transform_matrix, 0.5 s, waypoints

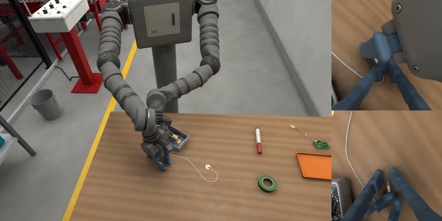R 750 -99 16, 18 19 -97, 73 -68 0, 14. L 720 -136 22, 75 -17 -64, 13 -91 39, 0. Camera 1203 -96 806, -69 4 -72, 13 99 -7
right matrix: 0.660 0.730 0.177 0.750 0.706 -0.684 0.186 -0.099 0.257 0.002 -0.966 0.016; gripper: 0.014
left matrix: 0.647 0.125 0.752 0.720 0.370 -0.914 -0.166 -0.136 0.667 0.386 -0.638 0.022; gripper: 0.000

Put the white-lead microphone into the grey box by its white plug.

right matrix: 0.660 0.730 0.176 0.750 0.706 -0.683 0.186 -0.099 0.257 0.001 -0.967 0.012; gripper: 0.000
left matrix: 0.652 0.131 0.747 0.720 0.370 -0.914 -0.163 -0.135 0.661 0.383 -0.645 0.016
